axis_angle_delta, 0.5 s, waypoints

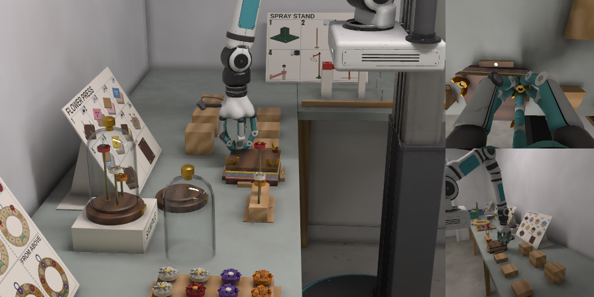R 427 167 68, 0 0 -100, -80 -60 0, 21, tips 0 -16 145, 16 -8 146, 11 16 146, -12 16 146, -17 -7 145. Base. Camera 293 1940 730, 9 -93 -35, -100 -9 -1

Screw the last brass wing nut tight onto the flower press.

position: 0.0 0.0 1.9; rotation: -0.01 0.02 1.00 7.0; gripper: 2.1; thumb: 0.0 -0.1 0.0; index: 0.0 0.1 0.0; middle: 0.0 0.0 0.0; ring: 0.1 0.0 0.0; little: 0.1 0.1 0.0
base: 0.0 0.0 0.0
